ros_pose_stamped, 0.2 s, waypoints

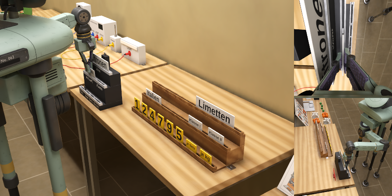R 654 227 944, 5 -2 -100, -91 40 -5, 3. Base. Camera -468 -918 1523, 73 53 -43, 57 -82 -4
pose: {position: {x: 0.6544, y: 0.2267, z: 0.9442}, orientation: {x: -0.547, y: 0.837, z: -0.021, w: 0.014}}
gripper: {position: 0.0029}
base: {forward: 0.0000, left: 0.0000, turn_left: 0.000}

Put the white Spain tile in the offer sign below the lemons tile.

pose: {position: {x: 0.6545, y: 0.2265, z: 0.9389}, orientation: {x: -0.547, y: 0.837, z: -0.021, w: 0.015}}
gripper: {position: 0.0000}
base: {forward: -0.0002, left: 0.0000, turn_left: 0.000}
